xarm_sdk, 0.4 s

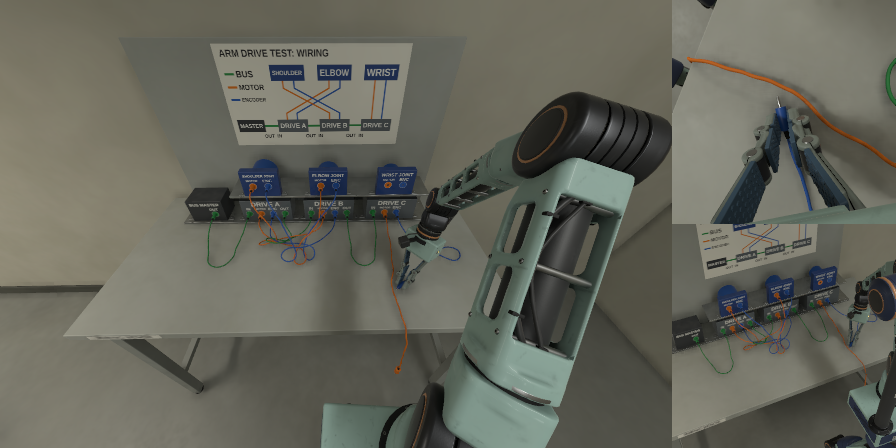R 446 -56 26, -20 20 -96, 73 69 0, 11. Base. Camera 4 139 664, 74 3 -67, 4 -100 0
arm.set_servo_cartesian([445.8, -55.8, 26.0, -179.9, -16.4, 133.5])
arm.set_gripper_position(70)
base.move(0.0, 0.0, 0.0)

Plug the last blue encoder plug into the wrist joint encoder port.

arm.set_servo_cartesian([456.4, -57.3, 104.9, -179.3, -15.4, 129.3])
arm.set_gripper_position(0)
base.move(0.0, 0.2, 0.0)
